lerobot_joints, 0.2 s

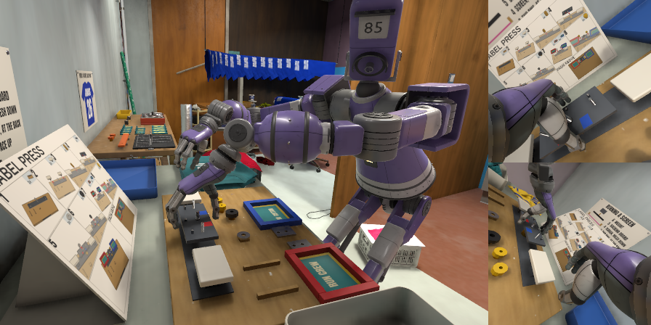R joints 92 56 -53 102 56 -50 9, 646 -223 129, 37 -2 -93, 81 50 31, 45, tips 15 17 124, 24 77 125, 6 77 125, -10 40 66. L joints 118 11 -89 56 64 -57 37, 717 2 72, 1 2 -100, -97 25 0, 80, tips 16 1 124, 21 -94 125, 4 -94 126, -12 -94 122. Torso joints 324. Base. Camera 954 562 390, -53 -80 -29, -84 54 3
{"right_j1.pos": 92.4, "right_j2.pos": 56.1, "right_j3.pos": -53.3, "right_j4.pos": 101.6, "right_j5.pos": 56.0, "right_j6.pos": -49.8, "right_j7.pos": 9.2, "right_grip.pos": 47, "right_thumb_x.pos": 15.3, "right_thumb_y.pos": 16.8, "right_thumb_z.pos": 124.2, "right_index_x.pos": 24.1, "right_index_y.pos": 76.8, "right_index_z.pos": 125.2, "right_middle_x.pos": 6.2, "right_middle_y.pos": 77.4, "right_middle_z.pos": 125.3, "right_ring_x.pos": -9.9, "right_ring_y.pos": 40.1, "right_ring_z.pos": 65.9, "left_j1.pos": 118.5, "left_j2.pos": 10.7, "left_j3.pos": -89.1, "left_j4.pos": 55.7, "left_j5.pos": 63.6, "left_j6.pos": -56.8, "left_j7.pos": 37.2, "left_grip.pos": 84, "left_thumb_x.pos": 15.7, "left_thumb_y.pos": 1.3, "left_thumb_z.pos": 124.3, "left_index_x.pos": 21.2, "left_index_y.pos": -93.6, "left_index_z.pos": 125.4, "left_middle_x.pos": 4.3, "left_middle_y.pos": -94.4, "left_middle_z.pos": 125.6, "left_ring_x.pos": -12.3, "left_ring_y.pos": -94.3, "left_ring_z.pos": 121.9, "t1.pos": 324.0, "forward.pos": 0.0, "left.pos": 0.0, "turn_left.pos": 0.0}

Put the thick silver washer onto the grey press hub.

{"right_j1.pos": 92.4, "right_j2.pos": 56.1, "right_j3.pos": -53.3, "right_j4.pos": 101.6, "right_j5.pos": 55.9, "right_j6.pos": -49.8, "right_j7.pos": 9.3, "right_grip.pos": 47, "right_thumb_x.pos": 15.4, "right_thumb_y.pos": 16.6, "right_thumb_z.pos": 124.2, "right_index_x.pos": 24.1, "right_index_y.pos": 77.0, "right_index_z.pos": 125.2, "right_middle_x.pos": 6.2, "right_middle_y.pos": 77.4, "right_middle_z.pos": 125.2, "right_ring_x.pos": -9.9, "right_ring_y.pos": 40.1, "right_ring_z.pos": 66.0, "left_j1.pos": 120.2, "left_j2.pos": 11.5, "left_j3.pos": -88.0, "left_j4.pos": 57.4, "left_j5.pos": 64.3, "left_j6.pos": -59.1, "left_j7.pos": 37.2, "left_grip.pos": 84, "left_thumb_x.pos": 14.9, "left_thumb_y.pos": 1.0, "left_thumb_z.pos": 124.3, "left_index_x.pos": 21.2, "left_index_y.pos": -94.3, "left_index_z.pos": 125.3, "left_middle_x.pos": 4.3, "left_middle_y.pos": -94.3, "left_middle_z.pos": 125.6, "left_ring_x.pos": -12.2, "left_ring_y.pos": -94.9, "left_ring_z.pos": 121.9, "t1.pos": 324.0, "forward.pos": -0.1, "left.pos": 0.0, "turn_left.pos": 0.0}
